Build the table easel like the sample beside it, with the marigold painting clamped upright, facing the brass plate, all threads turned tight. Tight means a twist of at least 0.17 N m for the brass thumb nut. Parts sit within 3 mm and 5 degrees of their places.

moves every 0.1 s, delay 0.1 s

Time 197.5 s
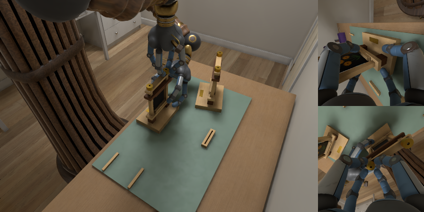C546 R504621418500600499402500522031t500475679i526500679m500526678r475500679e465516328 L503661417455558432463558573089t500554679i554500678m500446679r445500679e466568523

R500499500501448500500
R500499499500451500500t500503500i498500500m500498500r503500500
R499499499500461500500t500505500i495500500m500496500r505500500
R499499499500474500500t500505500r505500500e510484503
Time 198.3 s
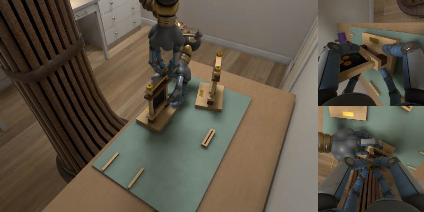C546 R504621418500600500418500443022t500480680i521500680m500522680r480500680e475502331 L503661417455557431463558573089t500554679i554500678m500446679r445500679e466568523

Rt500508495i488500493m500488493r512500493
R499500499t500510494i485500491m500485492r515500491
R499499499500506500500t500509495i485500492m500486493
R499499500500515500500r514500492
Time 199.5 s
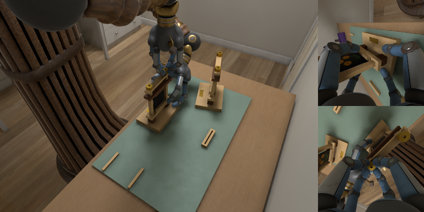C546 R504621417500600501432499573019t500482678i520499678m501520678r481501678e457527328 L503661417455558431463558573089t500554678i554500678m500446679r445500679e466568523

R500500500499553500500m498487493r513498493
R500500500500553500500 Lt500507502
R499500500500553500500e475530513
R499500500499553500500
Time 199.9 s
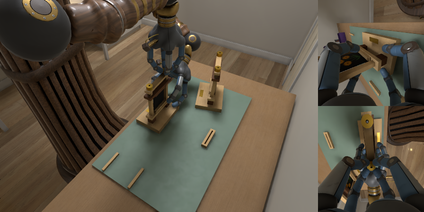C546 R504621417499600501507499600019t500481678i520499678m501520678r481500678e445541332 L503661417455558432463558573089t500554679i554500678m500446679r445500679e466568523

R500500500499553499500
R500500500499553499500
R499500500500553500500
R499500500500553500500e475526528
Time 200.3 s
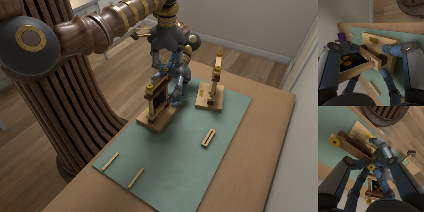C546 R504621417500600501578500563019t500481678i520499678m500520678r481500678e432555343 L503661417455558432464558573089t500554679i554500678m500446679r445500679e466568523

R499500500499553500500i486503492r513498493
R500500500499552500500
R500500501499552499500
R499500501499553499500e479518535 Lr478509502
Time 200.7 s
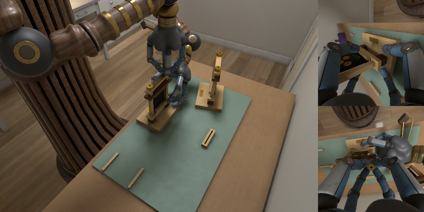C546 R505621417499600501599501487019t500481678i520500678m500520678r481500678e421565357 L503661417455558432464558573089t500554679i554500678m500446679r445500679e466568523

R499500500499553500500
R500500500499553500500 Lt500508501
R499500500499553499500e487509529
R499500500499553499500
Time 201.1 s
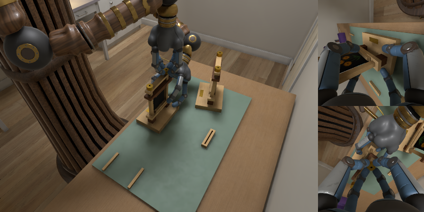C546 R504622417499600500558501418019t500481678i520500678m500520678r481500678e413571372 L503661417455557431464558573089t500554678i554500678m500446679r445500679e466568523

R500499500500552499500
R499500500500551499500e495503514
R499500499499550500500
R500499499500549500500
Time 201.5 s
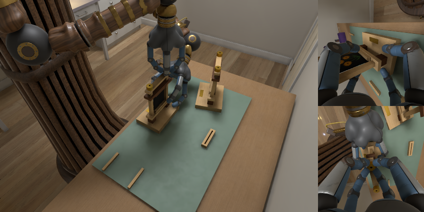C546 R505622417500600500482500402019t500481678i520500678m500520678r481500678e410572379 L503661417455557431463558572089t500554678i554500678m500446679r445500679e466568523

R500500500500544500500t500505498i492501497m499493497r508499497
R499500500500532500500t500501500i499500500m500499500r501500500
R499500499499519499500t500499500i501500500m500501500r499500500
R499500499499509499500t500499499i501500499m500501499r499500499
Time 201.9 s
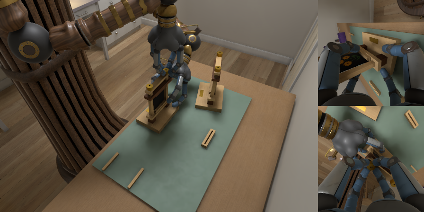C546 R505622417500600500437500422022t500480679i521500679m500521678r480500679e409573382 L503661417455557431463558572089t500554678i554500678m500446679r445500679e466568523

R499500500500502500500t500498499i502501499m500502499r498500499
Rt500497500i502501500m500503500r497500500
Rt500497500i503500500r497500500 Lt500507502
Rt500497500i502500500r497500500 Lr479509502
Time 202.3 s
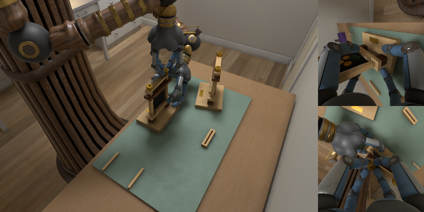C546 R505622418500600500435500424027t500477678i523500678m500524678r477500678e409573382 L503661417455557431463558573089t500554678i554500678m500446679r445500679e466568523

Rt500498500i502500500
Rt500498501m500501501
R499500499500496500500i501500501r499500501
R499500499500488500500
R499499499500476500500
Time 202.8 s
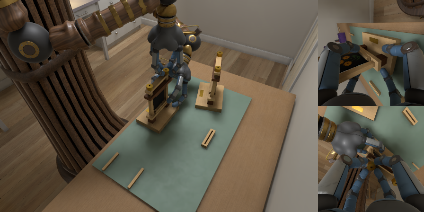C546 R505622417500600500439500420032t500474679i525500679m500526679r475500679e409573382 L503661417455557431464558573089t500554679i554500678m500446679r445500679e466568523

R499499499500462500500e503498491 Lt500508502
R499500499500454500500
R499500499500451500500
R499500500501449500500e506498485
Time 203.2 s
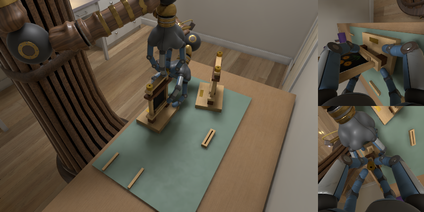C546 R505622417500600499494499400032t500474679i526500679m500526679r475500679e410572378 L503661417455557432464558573089t500554679i554500678m500446679r445500679e466568523

R500499499501448500500
R499500499500447500500e510495478
R499500500500447500500
R499500499500447500500e516489469
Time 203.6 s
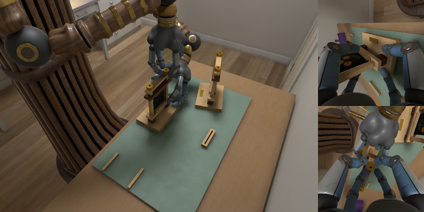C546 R505622418501600499568499427032t500474679i526500679m500526679r475500679e414570369 L503661417455557432464558573089t500554679i554500678m500446679r445500679e466568523

R499499499500447501500
R499499498500448501500
R500499499501448501500e524481463 Lr480509502
R500499500501447501500
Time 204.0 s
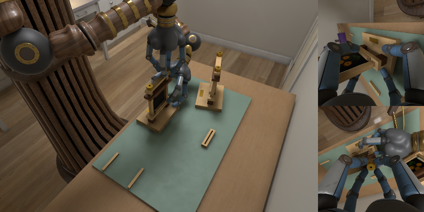C546 R505622417500600499600500500032t500474679i526500679m500526679r475500679e423563354 L503661417455557432464558573089t500554679i554500678m500446679r445500679e466568523

R499500500501447500500 Lt500508501
R499500500501447500500e527473468
R500499499501447501500
R500498500501447501500
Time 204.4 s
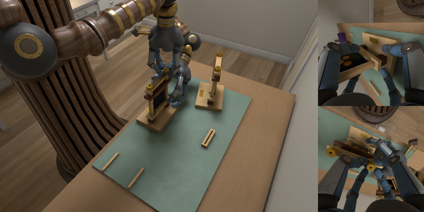C546 R504622417501600499568500573032t500474679i526500679m500526679r475500679e436551340 L503661417455558431463558573089t500554678i554500678m500446679r445500679e466568523

R500499500501447500500
R500499500500447500500
R499499500500448500500e530466484
R499499500501448501500
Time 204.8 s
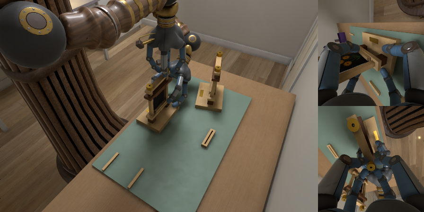C546 R505622417501600499494501600032t500474679i526500679m500526679r475500679e448537331 L503661417455557431463558573089t500554678i554500678m500446679r445500679e466568523

R500499500501447501500
R500500500500447500500
R499500499500447500500
R499499499501447501500
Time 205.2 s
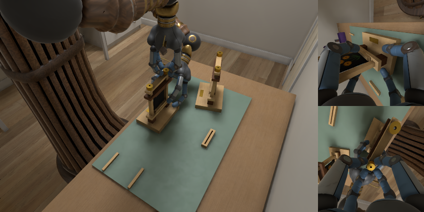C546 R505622417500600499423501564032t500474679i526500679m500526679r475500679e460523328 L503661417455557431463558573089t500554678i554500678m500446679r445500679e466568523

R500499499501447500500 Lt500507502
R500499500500448500500
R499499500500448500500e523468504
R499499500500452500500t500504500i496500500m500496500r505500500
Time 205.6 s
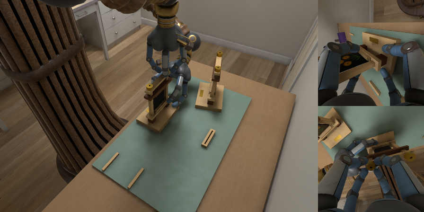C546 R505622417500600500401500488032t500474679i526500679m500526679r475500679e470509329 L503661417455558431463558573089t500554679i554500678m500446679r445500679e466568523

R499499500500464500500t500505500i495500500m500495500r506500500
R499500499501478501500t500505500i494500500m500495500r506500500
R499500499501490501500t500505500i494500500m500494500r506500500
Rt500501500i499500500m500497500r502500500
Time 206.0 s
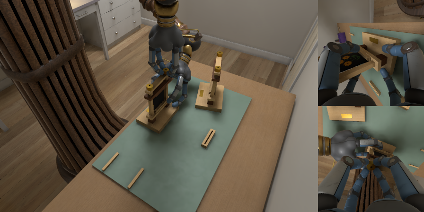C546 R505622417500600500417500444023t500479679i522500680m500522679r479500680e474503330 L503661417455557431463558573089t500554679i554500678m500446679r445500679e466568523

R499500500500500500500t500504497i494500496m500494496r507500496
Rt500507495i488500493m500489493r513500492
Rt500511494i483500491m500485491r517500490
Rt500510495i484500492r515500491 Lt500508502
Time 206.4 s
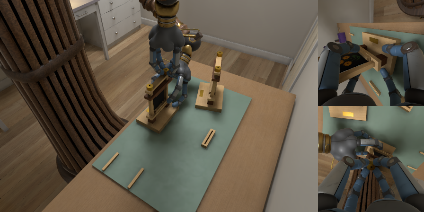C546 R505622417500600500418500443020t500480678i521500679m500520679r481500679e474503330 L503661417455557432463558573089t500554679i554500678m500446679r445500679e466568523

R499499499500507500500r515500492
R499499499500516500500
R499499500500529499500
R499499500500543499500
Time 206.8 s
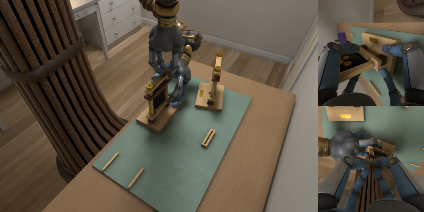C546 R505622417500600500409500458020t500480678i520500679m501520678r481501679e471507329 L503661417455557432463558573089t500554679i554500678m500446679r445500679e466568523

R499500500500550500500 Lr481509501
R499500500500552500500
R499499500500553500500e480528500
R499499500500553500500 Lr481509502
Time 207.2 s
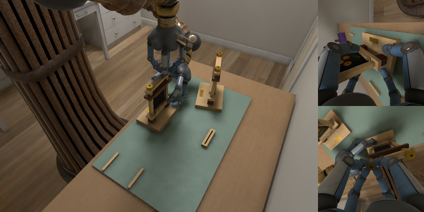C546 R505622417500600500405500533020t500480678i520500679m501520678r481501679e462520328 L503661417455558432464558573089t500554679i554500678m500446679r445500679e466568523

R500500499500553500500
R499500500499553500500i484501491m498486492r515498492 Lt500508501
R499500500499553500500
R499500500500553500500
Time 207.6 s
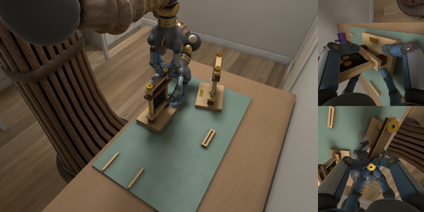C546 R505622417500600500459500591020t500480678i520500679m501520678r481501679e450535330 L503661417455558432464558573089t500554679i554500678m500446679r445500679e466568523

R499499500500553499500
R499499500499553499500
R499500500499553500500e476528520
R500500501500553500500
